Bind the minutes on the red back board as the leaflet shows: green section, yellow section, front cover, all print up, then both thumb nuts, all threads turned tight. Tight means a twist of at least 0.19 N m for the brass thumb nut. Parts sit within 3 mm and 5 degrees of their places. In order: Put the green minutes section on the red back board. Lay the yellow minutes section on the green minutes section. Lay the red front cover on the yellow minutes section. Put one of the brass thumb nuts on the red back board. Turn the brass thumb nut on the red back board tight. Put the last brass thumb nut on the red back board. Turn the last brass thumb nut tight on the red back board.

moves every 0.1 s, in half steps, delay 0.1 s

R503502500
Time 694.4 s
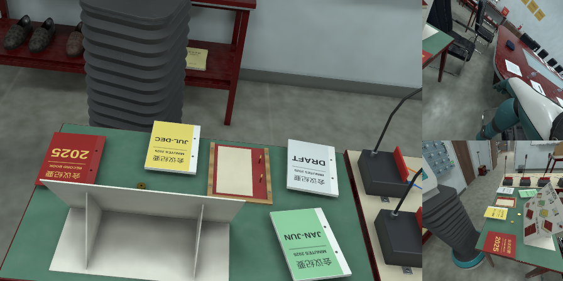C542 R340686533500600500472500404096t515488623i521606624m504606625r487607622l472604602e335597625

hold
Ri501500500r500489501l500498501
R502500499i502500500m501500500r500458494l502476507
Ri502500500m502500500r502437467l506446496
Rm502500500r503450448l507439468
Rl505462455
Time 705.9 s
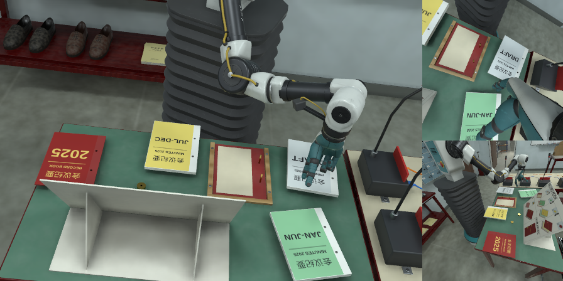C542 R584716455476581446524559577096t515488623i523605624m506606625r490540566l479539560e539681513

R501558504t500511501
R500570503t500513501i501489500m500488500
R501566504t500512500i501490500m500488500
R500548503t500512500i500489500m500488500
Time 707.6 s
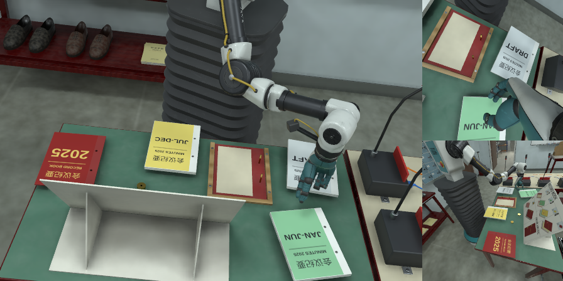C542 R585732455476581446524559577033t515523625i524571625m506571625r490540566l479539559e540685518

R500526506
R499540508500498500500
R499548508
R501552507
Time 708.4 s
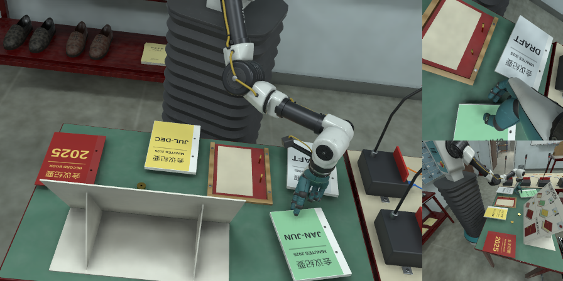C542 R584747456477581446524559577033t515523625i524571625m506570625r490540566l479539559e543687521

R499506483
R496506480500500500500
R497504481497500500500t500501500i500499500m500501501
R498504488492498499500
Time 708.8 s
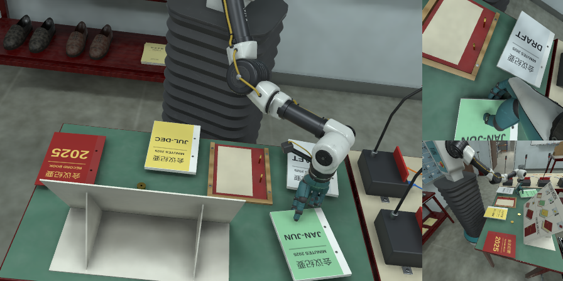C542 R584747452477581446524559578032t515523625i524570625m506569625r490540566l479539559e546684519

R497502497483494499500t500504499i500498500m500499500
R497500505472490498500t501510498i500495499m500497499r500500498l500500499
R498496510465488496500t501517496i499492498m500494498r500500497l500500497
R498494513462486495500t502524492i499488497m500490496l501500497
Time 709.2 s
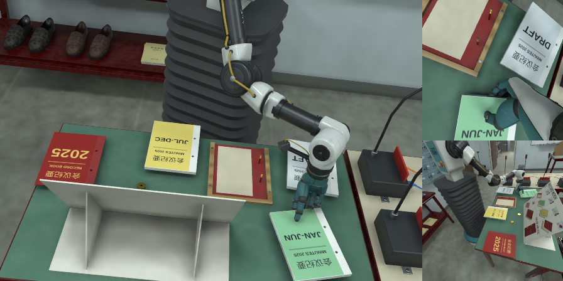C542 R584746451482571432521570568018t516533623i524566625m506566624r490540564l479539558e539690524

R499492511463482497500t502519492i499490497r500500497
R498494510470478499500t501511496i499493498r500500497l501501498
R499494508476472499500t502514494i498491497m499489495l500500498
R498494504480466501500r500500497l500500498
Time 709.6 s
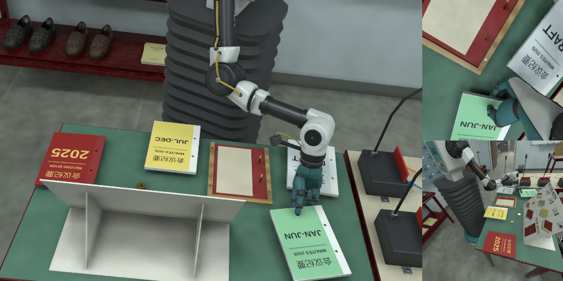C542 R584744452495555417513583554007t516541620i523562624m506564624r491540561l479540555e530696531

R498494504484464503500t503521489i499487495m499485493l500500498
R498494501484466503500t503523488i499487495r500500497l500501498
R500496503485470504500t503526486i498482493m499481491l500501498
R501496504484478506500t502526486m499481491r499501498
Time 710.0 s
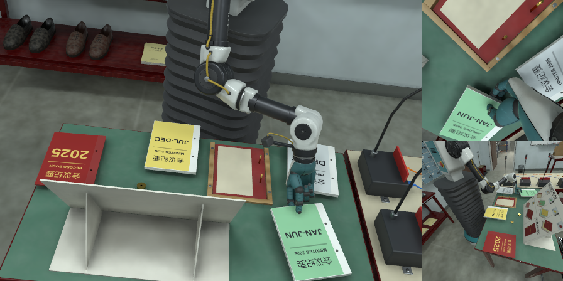C542 R585743452514545412498589546004t517542620i523561623m506562623r491540558l479540552e522697534

R501498504484488506500m500481491l500501499
R501498504485496504500t502528485
R501498504486500502500i498483494r500501499l500501499
R501496502483500499500
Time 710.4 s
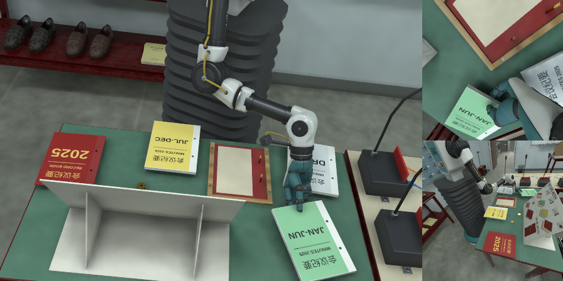C542 R585741452518536408493593536004t518541621i523560623m510560623r490541557l478541551e522699538

R501494502481500496500
R500492500478500495500t501530483m495484492r500502499
R502490499472500495500
R500486497466500494500
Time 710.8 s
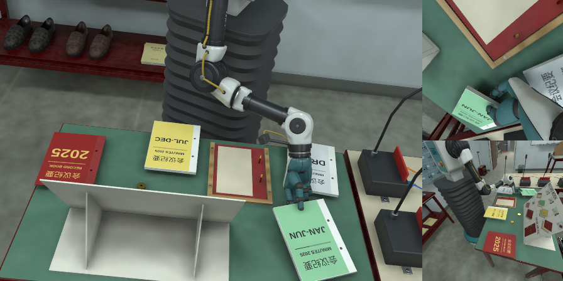C542 R585739452518521404496598521004t516540622i522558623m506559623r490543556l478542551e520700542

R502476499466500494500t503532482i498486494m499486493
R500460503472500495500
R501444507481498496500
R499432511
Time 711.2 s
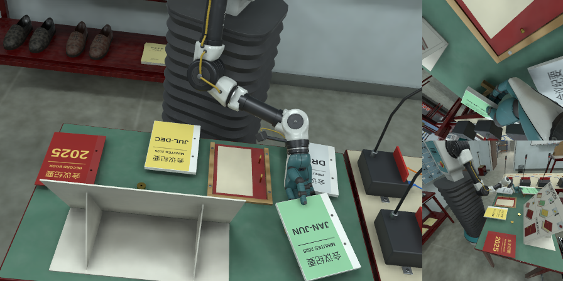C542 R585731452519502402500600502004t516539622i522558623m505558622r490543556l478542551e517701545

R498436510t504534481m501488495
R499452508
R500472506
R500488503497502500500
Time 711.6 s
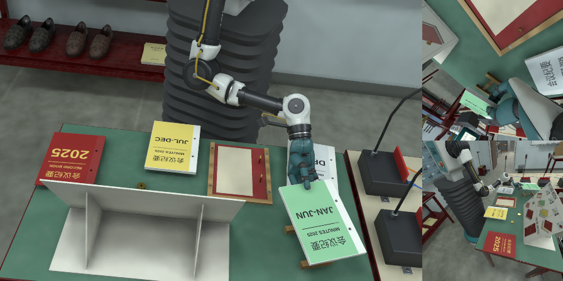C542 R585721453519502402500600502004t516539622i522558623m507558623r490543556l478542551e515701544

R501496502
hold
hold
R511502501497500500500
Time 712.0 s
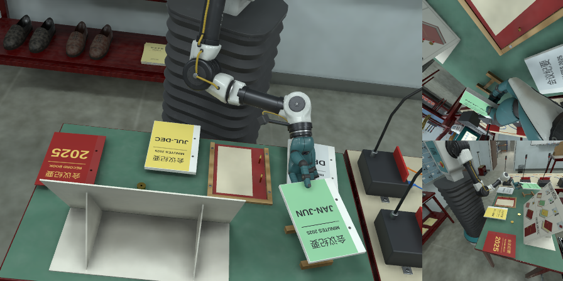C542 R585720453519501402500600501004t516539622i522558623m507558623r490543556l478542551e515701544

R524504501497502500500
R541508502496502498500t503534480i499487495m498487494
R551508501496502498500
R547508503
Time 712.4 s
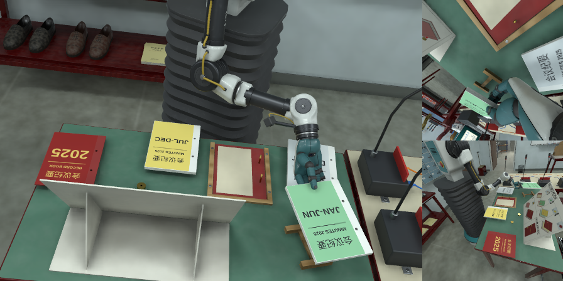C542 R592722453517499402500600499004t516539622i523558623m506558623r490543556l478542551e524702546

R534504503497502500500
R515504503
R505502503
R501500502499500498500
